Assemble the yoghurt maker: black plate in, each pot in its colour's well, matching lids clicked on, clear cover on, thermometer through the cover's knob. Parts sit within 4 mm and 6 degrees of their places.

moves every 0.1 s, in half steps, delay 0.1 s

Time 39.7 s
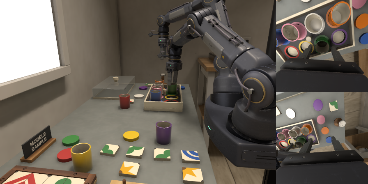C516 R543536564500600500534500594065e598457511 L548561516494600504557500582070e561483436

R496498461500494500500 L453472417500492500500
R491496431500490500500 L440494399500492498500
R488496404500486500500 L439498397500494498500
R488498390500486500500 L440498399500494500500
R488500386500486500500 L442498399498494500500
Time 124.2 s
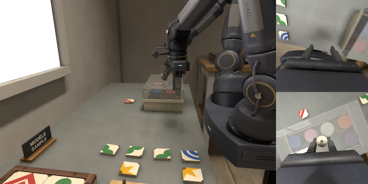C516 R536557510462590520547500588035e616451496 L537553433500600500505500600060e561450373

hold
hold
hold
hold
hold
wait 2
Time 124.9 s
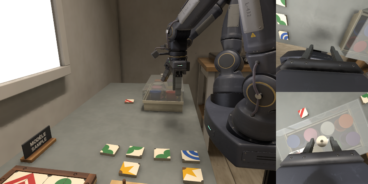C516 R536557510462590520547500588054e616451496 L537553433500600500505500600060e561450373

R502498500
hold
R502500502
hold
hold
hold
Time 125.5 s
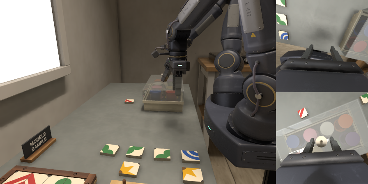C516 R536558510462590520547500588054e616451496 L537553433500600500505500600060e561450373

R502482498
R502462500500502500508
R503432510
R505420525498500498500
R508438557497500494500
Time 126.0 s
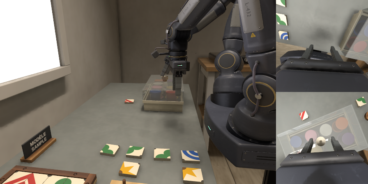C516 R537546513462590520547500588062e624451490 L537553433500600500505500600060e561450373

R511472590495502489500
R512496612493504487500
R514502614493504489500
R516504614495504489500
R516506614495502489500
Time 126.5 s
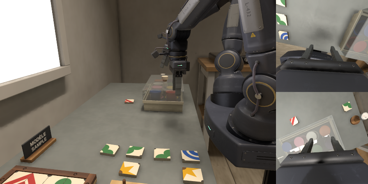C516 R540543539471595516550501587062e617451495 L537553433500600500505500600060e561450373

R514508612495502487500
R514510610493504487500
R514514610493504487500
R516516612494504485500e441534566
R515522608492506483500
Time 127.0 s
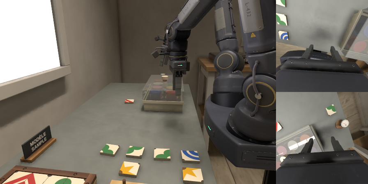C516 R543547568483598510552501585062e601456509 L537553433500600500505500600060e561450373

R517528604490506483500
R516540598488506481500
R516550592488508479500
R511558568494506485500
R506554541499502494500
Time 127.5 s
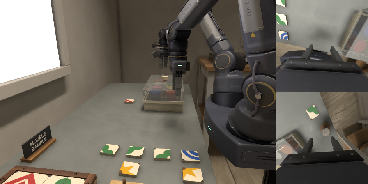C516 R547559592500600499557501582062e585474529 L537553433500600500505500600060e562450373

R502534516
R501514506
hold
hold
hold
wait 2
